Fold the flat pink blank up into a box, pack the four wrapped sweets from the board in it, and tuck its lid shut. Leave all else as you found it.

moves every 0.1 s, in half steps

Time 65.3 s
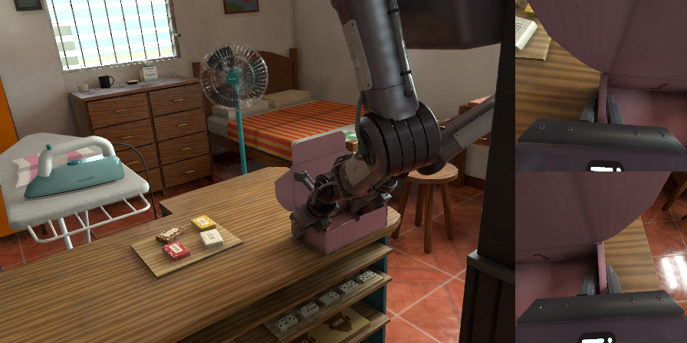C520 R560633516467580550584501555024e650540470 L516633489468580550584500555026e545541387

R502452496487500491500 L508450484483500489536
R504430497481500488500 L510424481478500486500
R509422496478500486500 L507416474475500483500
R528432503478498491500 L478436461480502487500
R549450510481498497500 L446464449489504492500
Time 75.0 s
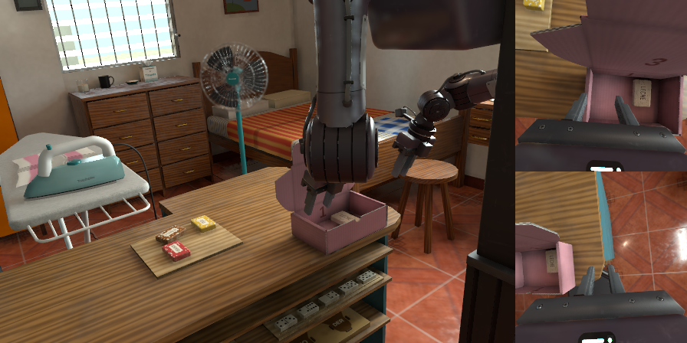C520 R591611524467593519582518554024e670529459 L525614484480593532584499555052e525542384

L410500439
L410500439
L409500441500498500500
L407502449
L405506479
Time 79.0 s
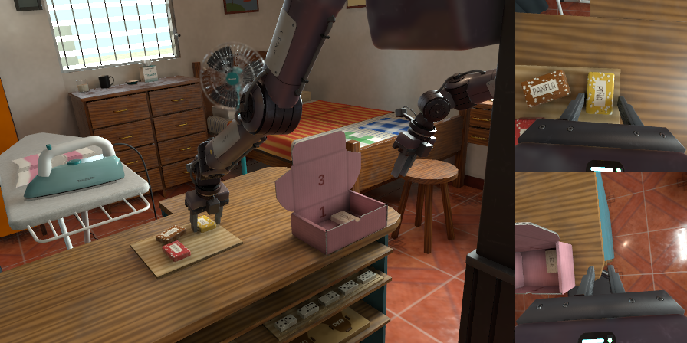C520 R591611524467593519582518554024e671529459 L451633511481593531585500552062e503535428

hold
L501498498500500500500
hold
hold
hold
L502492496
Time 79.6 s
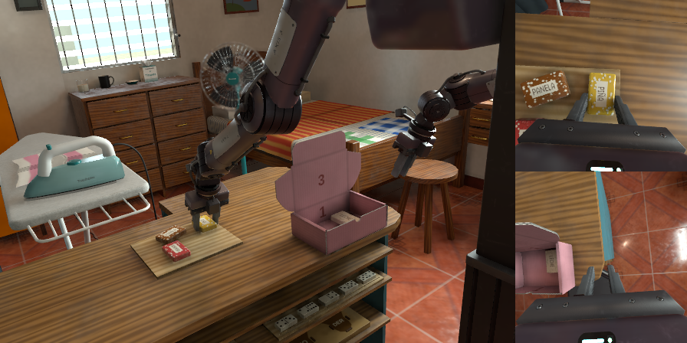C520 R591611524467593519582518554024e671529459 L451633511481593532585500552048e502535428

L502466496
L505440491
L527438469
L553452446
L569470432
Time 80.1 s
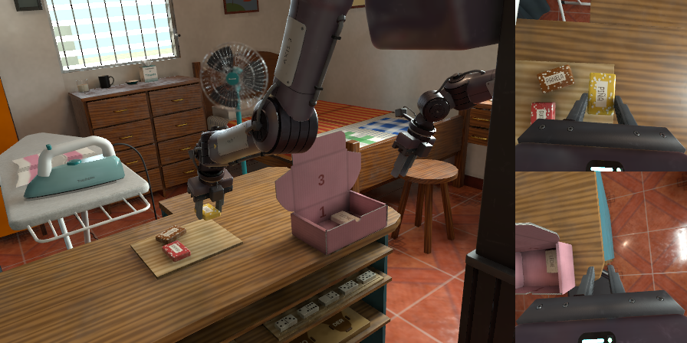C520 R591611524467593519582518554024e671529459 L457621505481593532585500552048e509541412

L572482427
L576488425
L576490425500498500500
L575490426
L575490426
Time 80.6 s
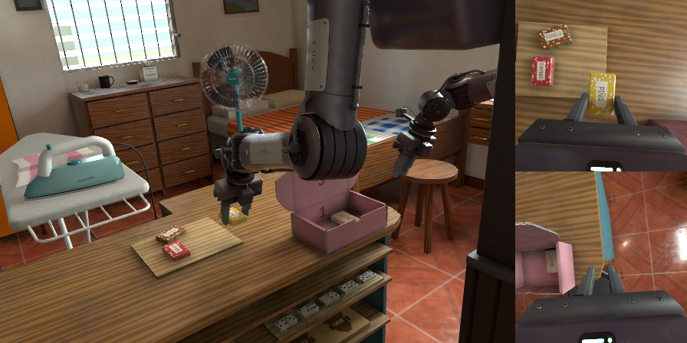C520 R591611524467593519582518554024e670529459 L477617485480593532585500553048e522542387

L577488427
L577488430e519470417
L586490448
L594494472500498500500
L595496509
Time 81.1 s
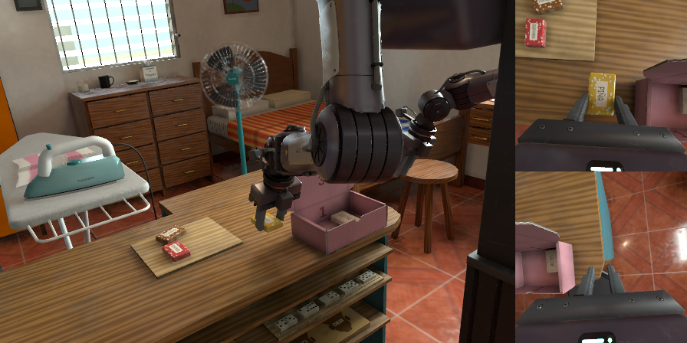C520 R591611524467592519582518554024e670529459 L499614470480593532584500554048e526536368

L593498538
L589498554
L587500557
L587498559
L584502555500498500500
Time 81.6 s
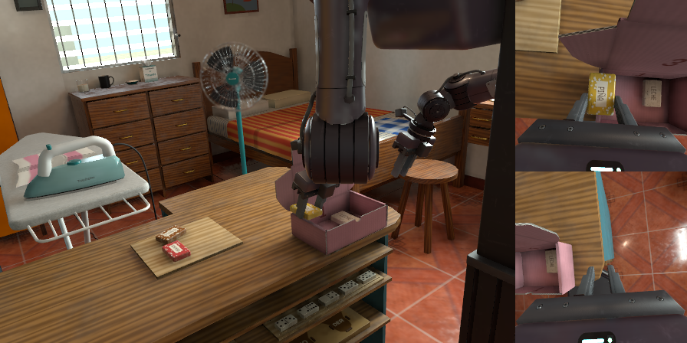C520 R591611524467593519582518554024e670529459 L524614483480593531584500554048e524541381

L568520547
L546542538
L521556520501500498500
L503560506
L496552498
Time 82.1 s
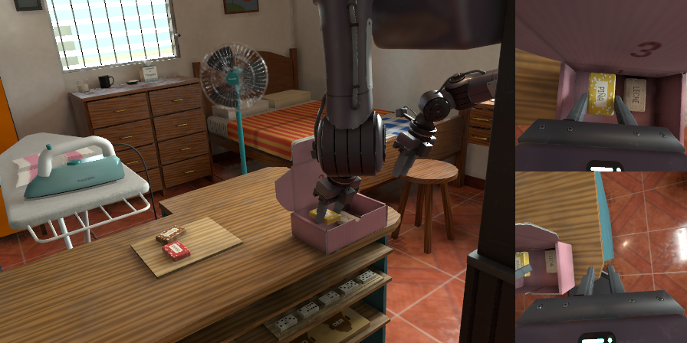C520 R591611524467593519582518554024e670529459 L535626492480593531584500555048e531544393

L497538496
L497530496
L499524497
L499512497
hold
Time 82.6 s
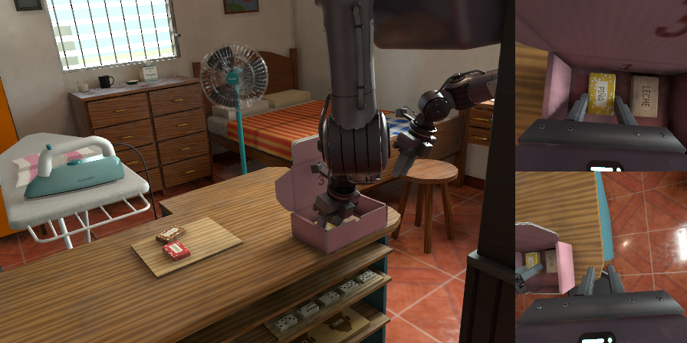C520 R591611524467593519582518554024e670529459 L535634492480593531584500555048e532544396

hold
hold
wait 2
L501500498500500500504
hold
L499480497
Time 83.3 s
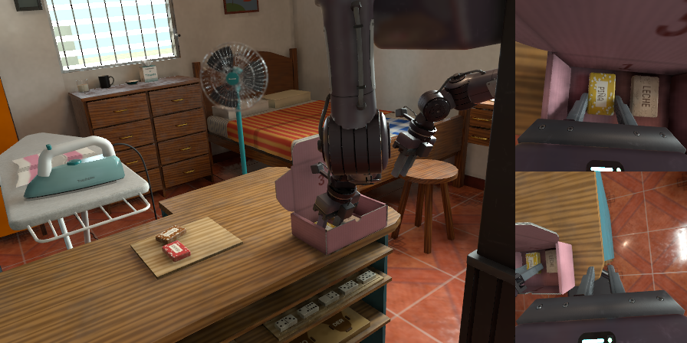C520 R591611524467593519582518554024e670529459 L535634491480593531584500555048e533544396

L499448497
L496422495e474498477
L489408492
L465424477
L435462457
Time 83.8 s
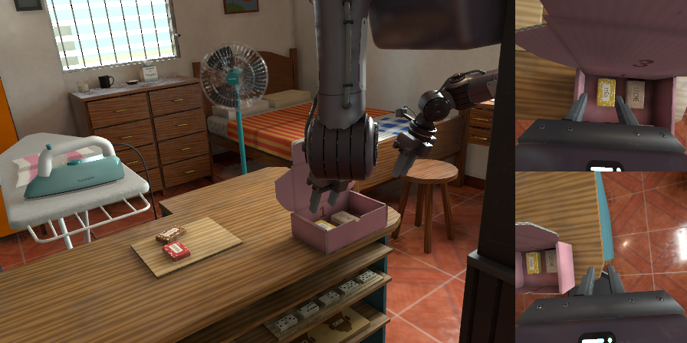C520 R591611524467593519582518554024e670529459 L529614488480593531584499554052e526543389

L413490443
L408500438
L408500438502502501500
L407500440
L405502448
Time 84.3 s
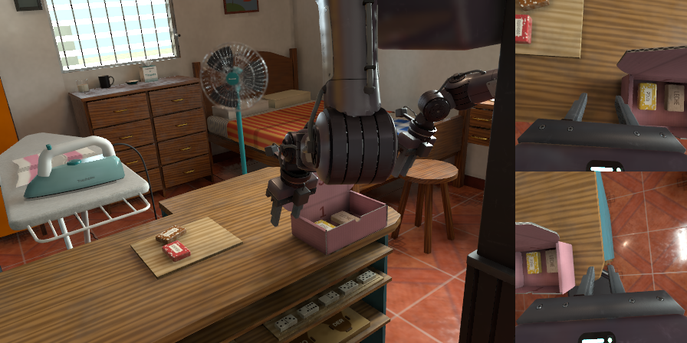C520 R591611524467593519582518554024e670529459 L504614473480593532584500554052e526537371

L401504461
L397510477
L395514494500502500500
L395516510
L395518515
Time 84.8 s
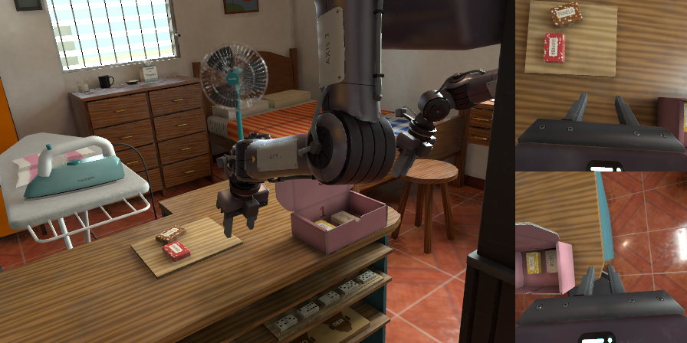C520 R591611524467593519582518554024e670529459 L478617470481593532585500553052e526539375

L397518516
L397516516500502500500
L397516516
L396516518
L402514514
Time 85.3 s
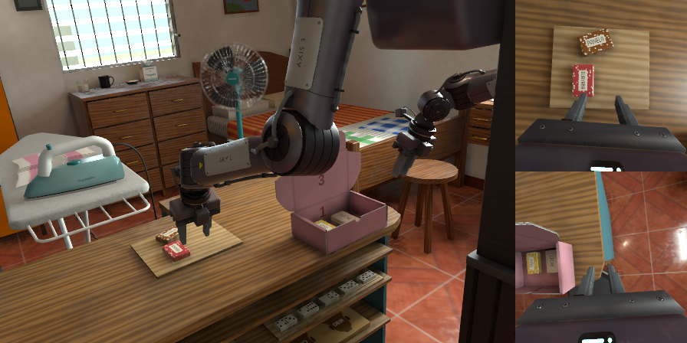C520 R591611524467593519582518554024e670529459 L450623476481593532585499552052e512542392

L415512512499500502500
L444508507
L477502501
hold
hold
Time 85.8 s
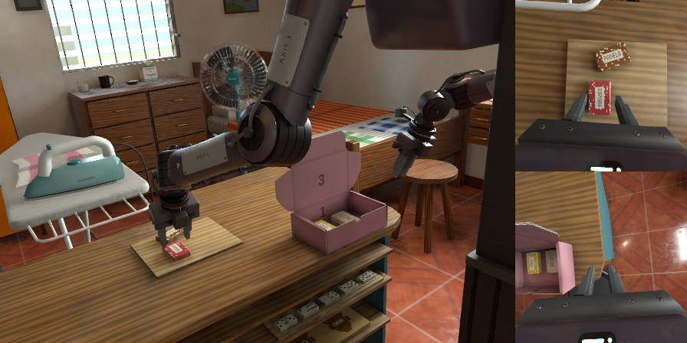C520 R591611524467593519582518554024e671529459 L437625478481593532585500552052e503540400

L503498499500500500500
L500504500500496500510
L497516501500488500500
L499524502500488500500
L500524500
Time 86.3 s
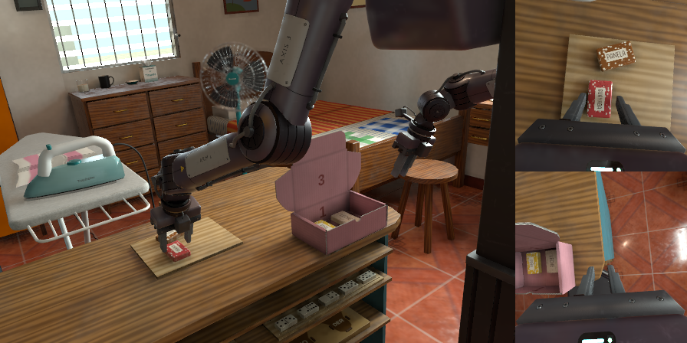C520 R591611524467593519582518554024e670529459 L436629479479593530582500557062e503540402

L501524498
L502522496
L501514498
hold
hold
hold
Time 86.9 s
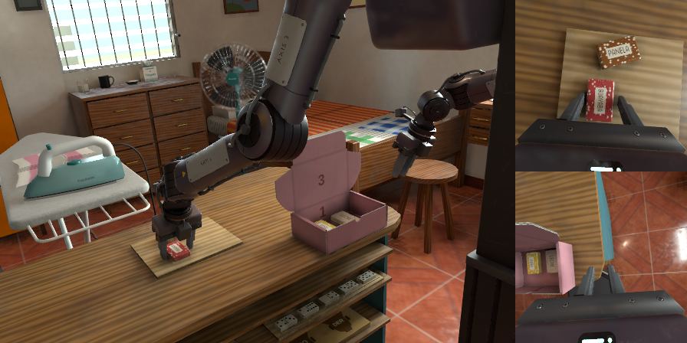C520 R591611524467593519582518554024e670529459 L436633478479593530582500557062e502539404

hold
L501498498500498500484
hold
hold
hold
hold
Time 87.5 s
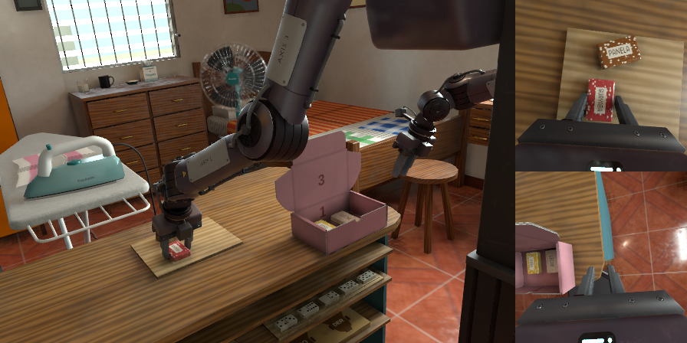C520 R591611524467593519582518554024e670529459 L436633478479593530581500558048e502539404

hold
L503482499
L503448499
L523434494
L561444487500502500500
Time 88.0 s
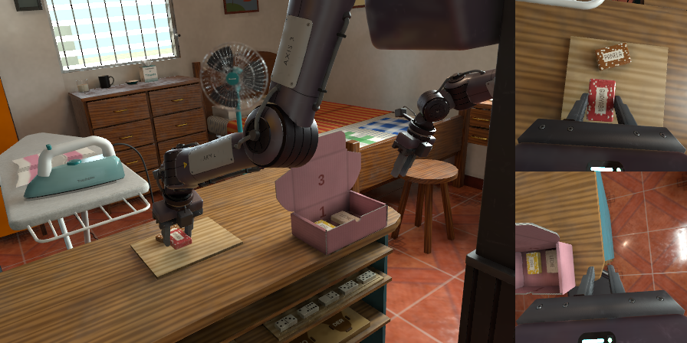C520 R591611524467593519582518554024e670529459 L440623478479593530582500558048e505540399

L592462483
L607476482
L610486481
L610488481500502500500
L609488482
